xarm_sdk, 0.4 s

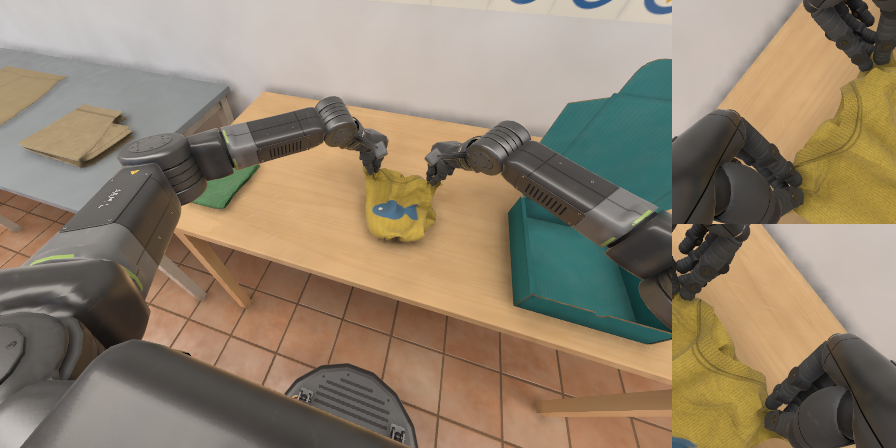R 632 -48 91, 9 5 -99, 89 44 10, 0, tips 16 37 125, 22 51 126, 1 50 127, -13 47 121, -28 49 110. L 626 107 88, 8 -5 -100, -89 45 -10, 0, tips 16 -37 125, 22 -51 126, 6 -48 126, -13 -47 122, -28 -49 109. Base. Head 18 51. Camera 89 24 565, 56 20 -80, 32 -95 -2
right.set_servo_cartesian([632.3, -48.0, 91.0, 174.2, -0.5, 116.4])
right.set_gripper_position(0)
right.move_thumb(16.0, 37.3, 125.3)
right.move_index(22.1, 51.2, 126.0)
right.move_middle(1.5, 49.6, 126.6)
right.move_ring(-13.0, 46.8, 121.2)
right.move_little(-27.8, 49.3, 109.5)
left.set_servo_cartesian([625.6, 106.7, 88.1, -174.5, -0.6, -116.9])
left.set_gripper_position(0)
left.move_thumb(16.3, -37.2, 124.9)
left.move_index(21.6, -50.8, 125.8)
left.move_middle(5.5, -48.2, 126.3)
left.move_ring(-12.8, -46.9, 121.7)
left.move_little(-28.1, -48.7, 109.3)
base.move(0.0, 0.0, 0.0)
head.move(18.5, 50.9)

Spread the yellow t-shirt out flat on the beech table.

right.set_servo_cartesian([613.7, -60.4, 116.4, 172.9, 0.5, 115.1])
right.set_gripper_position(2)
right.move_thumb(19.0, 71.7, 108.4)
right.move_index(18.8, 31.9, 117.1)
right.move_middle(4.4, 38.3, 120.7)
right.move_ring(-12.9, 46.6, 121.1)
left.set_servo_cartesian([610.7, 116.0, 113.9, -172.8, 0.9, -115.0])
left.set_gripper_position(2)
left.move_thumb(19.2, -70.7, 108.9)
left.move_index(19.0, -31.2, 116.9)
left.move_middle(5.2, -38.3, 120.7)
left.move_ring(-12.8, -47.7, 121.7)
left.move_little(-28.0, -49.5, 109.3)
base.move(0.1, 0.0, 0.0)
